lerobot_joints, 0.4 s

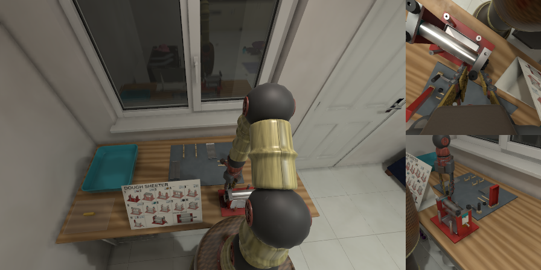R joints 29 11 42 116 1 11 137, 351 -178 178, 0 1 -100, -21 98 1, 31. Torso joints 380. Base. Camera 46 152 1090, 60 -31 -74, -46 -89 0
{"j1.pos": 29.3, "j2.pos": 10.6, "j3.pos": 41.8, "j4.pos": 116.4, "j5.pos": 1.1, "j6.pos": 11.5, "j7.pos": 137.4, "grip.pos": 24, "t1.pos": 379.6, "forward.pos": 0.0, "left.pos": 0.0, "turn_left.pos": 0.0}

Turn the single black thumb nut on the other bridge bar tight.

{"j1.pos": 29.2, "j2.pos": 10.4, "j3.pos": 42.1, "j4.pos": 116.2, "j5.pos": 0.9, "j6.pos": 11.4, "j7.pos": 84.4, "grip.pos": 24, "t1.pos": 379.6, "forward.pos": -0.2, "left.pos": 0.0, "turn_left.pos": 0.0}
